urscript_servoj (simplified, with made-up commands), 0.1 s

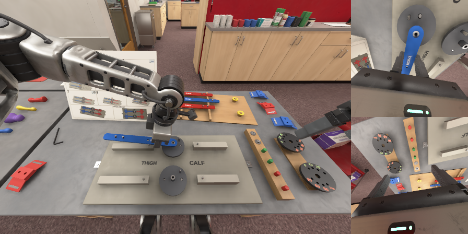R joints 108 100 -79 139 -78 101 -140, 275 -351 207, 22 0 -97, 0 100 0, 110. L joints 102 16 -109 112 -84 86 4, 341 62 72, 1 25 -97, -100 -1 -1, 28. Torso joints 336. Base. Head 0 47. Camera 120 0 429, 68 0 -73, 0 -100 0
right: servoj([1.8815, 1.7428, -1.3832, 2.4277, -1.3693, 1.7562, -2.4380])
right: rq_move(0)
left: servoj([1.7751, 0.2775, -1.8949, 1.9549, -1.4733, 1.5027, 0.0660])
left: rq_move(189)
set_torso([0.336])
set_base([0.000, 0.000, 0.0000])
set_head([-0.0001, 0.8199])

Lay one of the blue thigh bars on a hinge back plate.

right: servoj([1.8958, 1.7425, -1.3984, 2.4297, -1.3718, 1.7573, -2.4359])
left: servoj([1.7697, 0.3301, -1.9014, 1.9915, -1.4988, 1.4393, 0.0553])
left: rq_move(212)
set_base([0.000, 0.000, -0.0003])
